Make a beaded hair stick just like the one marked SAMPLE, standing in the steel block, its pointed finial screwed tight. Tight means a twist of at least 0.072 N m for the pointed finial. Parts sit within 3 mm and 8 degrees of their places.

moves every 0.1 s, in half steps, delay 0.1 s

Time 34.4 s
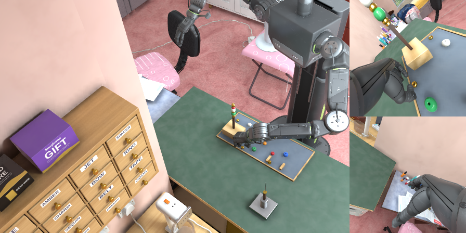C549 R476775614500600500415500447081t513490603i518589604m503590605r489590602l476588586e531735693 L527846497500600500580500440012t514478590i515444592m505463563r491466556l482467550e619797480

L500534497
L501532499
L501524501499502501500
L503516500
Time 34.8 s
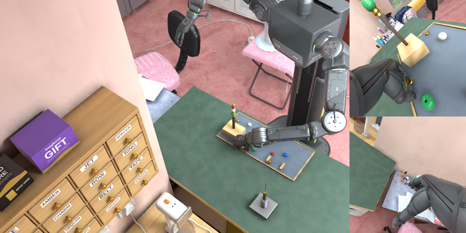C549 R475775614500600500415500447081t513490603i518589604m503590605r489590602l476588586e531735693 L527852497500600500578500437012t514478590i515444592m505463563r491466556l482467550e617799482

hold
L503502500
Lt500498500i500502500
Lt500495500i500505500
hold
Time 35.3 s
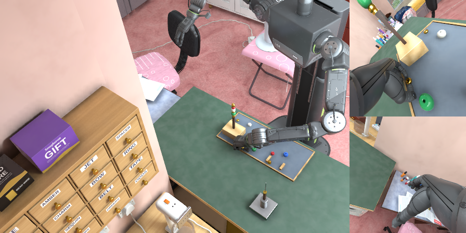C549 R476775614500600500415500447081t513490603i518589604m503590605r489590602l476588586e531735693 L527853497500600500578500437012t514478590i515444591m505463563r491466556l482467550e617800482

Li500504501
Li500504501
Lt500503500i500500501
Lt500500499i500502499m500500499r500500499l500500499
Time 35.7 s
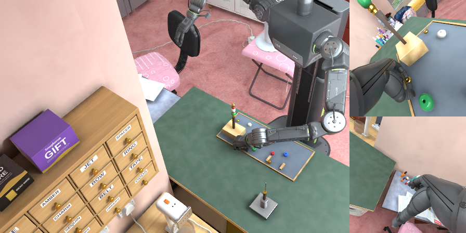C549 R476775614500600500415500447081t513490603i518589604m503590605r489590602l476588586e531735693 L527853497500600500578500437005t514474590i515448591m505463563r491466556l482467550e617800482

Lt501498498i501502498m500500497r500500497l501500498
Lt501496499i501504499
Lm500500497l501500498
Lm500500497r500500498l500500498
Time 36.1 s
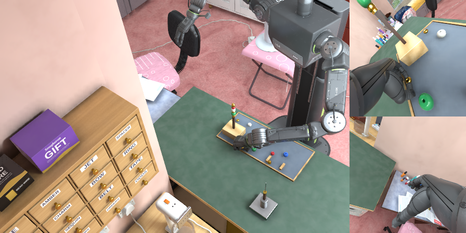C549 R476775614500600500415500447081t513490603i518589604m503590605r489590602l476588586e531735693 L527853497500600500578500437005t514474589i516449590m505463560r491466553l482467548e617800482

Lt500497499i500504499r500500498
Lt500496499m500500497r500500498l500500498
Lr500500498
Lm500500497r500499498l501499498
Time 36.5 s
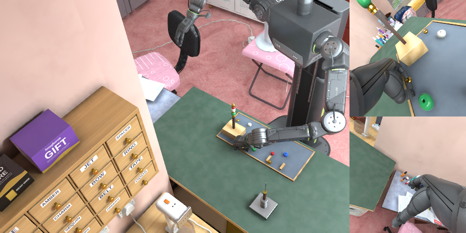C549 R476775614500600500415500447081t513490603i518589604m503590605r489590602l476588586e531735693 L527853497500600500578500437004t514474590i515450591m505463557r492467551l482467546e617800482

L503492500
L503478500
L502462496500498500500
L503450492500496500500t501495498m500499500r500499499l500499499
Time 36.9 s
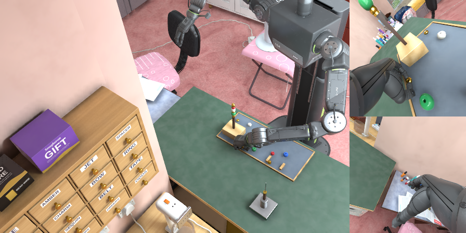C549 R475775614500600500415500447081t513490603i518589604m503590605r489590602l476588586e531735693 L527851497500600500578500437004t514474590i515450591m505463554r492466549l483466545e617799482

L506442475500490500500
L511434451500482500500
L516428424500476500500e523458475
L518424406500472500500
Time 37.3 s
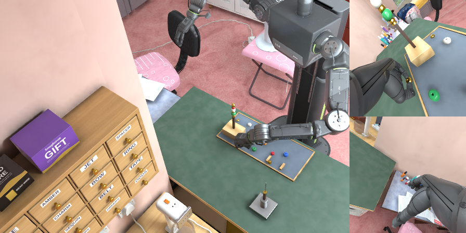C549 R476775614500600500415500447081t513490603i518589604m503590605r489590602l476588586e531735693 L528842492500600499582500442004t514473590i515450591m505462554r492465549l482465544e619796479

L521422395500470500500
L522422389500470500500
L523422387500470500500
L522424389500470500500
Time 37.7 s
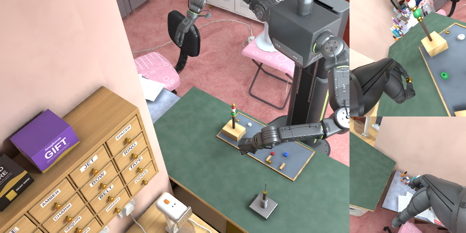C549 R476775614500600500415500447081t513490603i518589604m503590605r489590602l476588586e531735693 L531829474500600500590500457004t515473590i515450591m505462554r492465549l482465544e623788475

L523424387500470500500
L522424389500470500500
L523424387500468500500
L522424389499468501500
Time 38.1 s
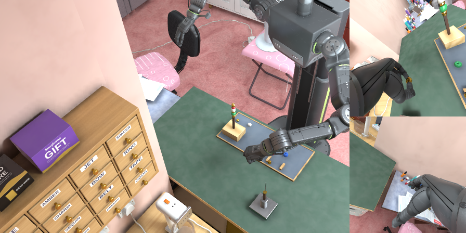C549 R476775614500600500415500447081t513490603i518589604m503590605r489590602l476588586e531735693 L534817455500600500596500473004t515473590i515450591m505462554r492465549l482465544e624782473

L522424389499468501500
L522424389497470500500e471450492
L521428392499470499500e466438493
L520436396499470499500
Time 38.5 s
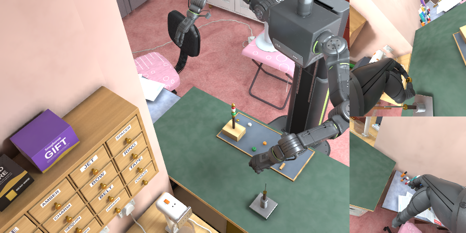C549 R476775614500600500415500447081t513490603i518589604m503590605r489590602l476588586e531735693 L537804437500600501600500491004t515473590i515450591m505462554r492465549l482465544e621776472

L518452414497474500500
L513474438497478500500
L508490462497484500500
L505500479
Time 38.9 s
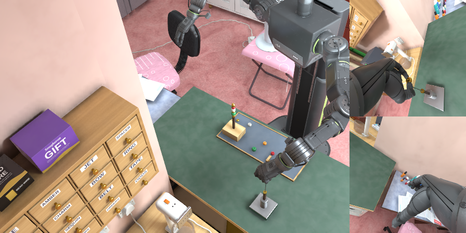C549 R476775614500600500415500447081t513490603i518589604m503590605r489590602l476588586e531735693 L539797423500600501600500505004t515473590i515450591m505462554r492465549l482465544e616768471

hold
hold
hold
hold
hold
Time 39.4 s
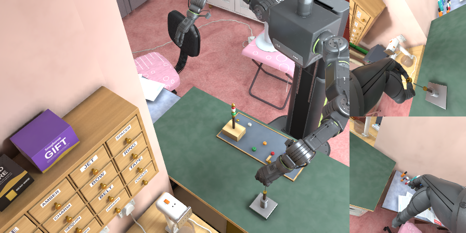C549 R476775614500600500415500447081t513490603i518589604m503590605r489590602l476588586e532735693 L539797421500600500600500508004t515473590i515450591m505462554r492465549l482465544e614767471

L501498501500498500500
L503498503
hold
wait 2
L500508500
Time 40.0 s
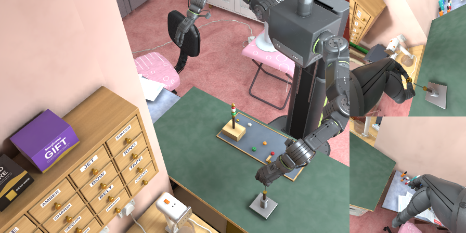C549 R476775614500600500415500447081t513490603i518589604m503590605r489590602l476588586e531735693 L539797421500600500600500509004t515473590i515450591m505462554r492465549l482465544e615767471

L499516499t500496499i501505498
L497522497
L497524497
L499522499
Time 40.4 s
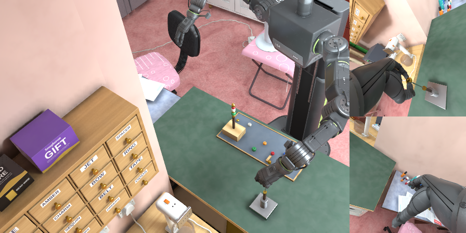C549 R476775614500600500415500447081t513490603i518589604m503590605r489590602l476588586e531735693 L539800420500600500600500509004t514474591i515451591m505462554r492465549l482465544e614768472

L500522500
L501524501
L501532501
L501542501
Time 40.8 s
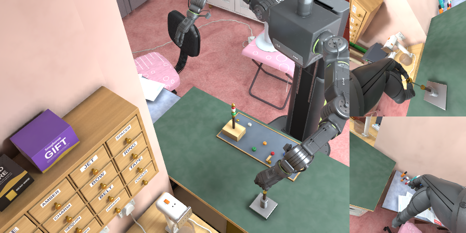C549 R476775614500600500415500447081t513490603i518589604m503590605r489590602l476588586e532735693 L539804420500600500600500509004t514474591i515451591m505462554r492465549l482465544e613769472

L503550503
L503552503
L503546503
L503530503
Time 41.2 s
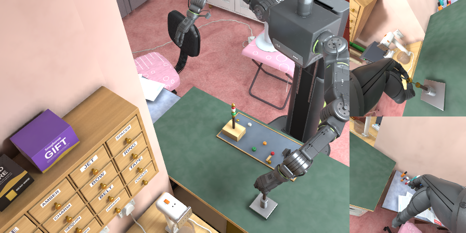C549 R476775614500600500415500447081t513490603i518589604m503590605r489590602l476588586e531735693 L539813420500600500600500509004t514474591i515451591m505462554r492465549l482465544e613773473

Lt500496498i500503499
Lt500499500i500501500
Lt500501500i500499500
Lt500502500
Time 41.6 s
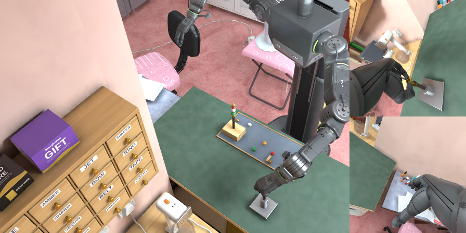C549 R476775614500600500415500447081t513490603i518589604m503590605r489590602l476588586e532735693 L539815420500600500600500509005t514474591i515451592m505462554r492465549l482465544e613775473

L503498500t500502500i500498500
Lt500503500i500497500
Lt500504500i499494500m500500501r500500501l500500501
Lt500502500m500501504r500501504l500501503
